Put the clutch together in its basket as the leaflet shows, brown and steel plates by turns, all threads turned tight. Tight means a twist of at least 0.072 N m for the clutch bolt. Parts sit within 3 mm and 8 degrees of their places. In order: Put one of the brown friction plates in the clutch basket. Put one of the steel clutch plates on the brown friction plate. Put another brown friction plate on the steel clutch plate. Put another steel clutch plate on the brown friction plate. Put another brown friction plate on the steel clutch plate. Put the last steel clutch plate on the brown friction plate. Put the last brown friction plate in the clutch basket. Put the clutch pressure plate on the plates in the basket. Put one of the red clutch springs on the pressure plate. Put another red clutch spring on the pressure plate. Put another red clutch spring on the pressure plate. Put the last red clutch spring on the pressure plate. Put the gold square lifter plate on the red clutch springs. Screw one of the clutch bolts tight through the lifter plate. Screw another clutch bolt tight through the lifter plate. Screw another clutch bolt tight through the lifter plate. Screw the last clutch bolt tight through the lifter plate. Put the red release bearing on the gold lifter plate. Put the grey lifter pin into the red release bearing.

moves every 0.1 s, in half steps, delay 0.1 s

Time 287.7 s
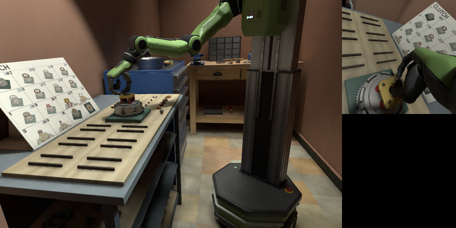C518 R444553465500600500415500448001t517534607i521554609m507545570r490541563e522508524

Rt502498499i497505500
Rt500498499i500504500
Rt496500499i504501499
Rt492501500i508498500
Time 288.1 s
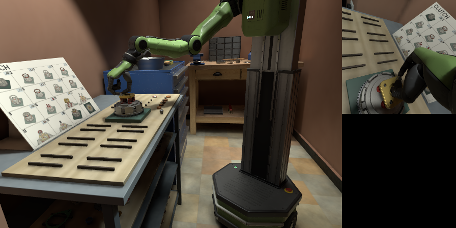C518 R445553464500600500415500448006t518531606i518559608m507545570r490541563e522508524

Rt491502500i508497500
Rt495503500i504496500
Rt500505499i499494498
Rt505509498i495491497
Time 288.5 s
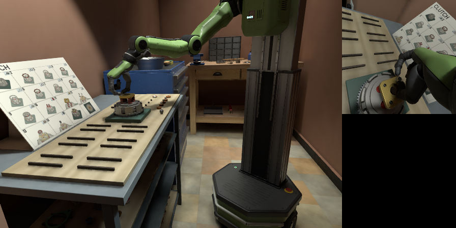C518 R445553464500600500415500448002t509534606i527555608m507545570r490541563e522508524

Rt507510497i495491496
Rt507507498
Rt507507497
hold
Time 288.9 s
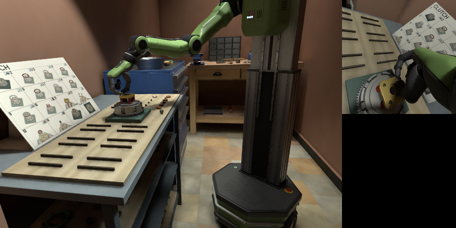C518 R445553465500600500415500448000t512535607i526552608m507545570r490541563e522508524

Rt507507496
Ri495494495
Rt507508495
Rt506509495
Rt506509495i500493496
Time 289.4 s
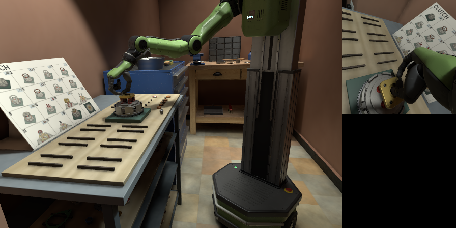C518 R445553464500600500415500448001t516534607i520554608m507545570r490541563e522508524

hold
Rt501500499i498502500
Rt501498499i497505500
Rt500498499
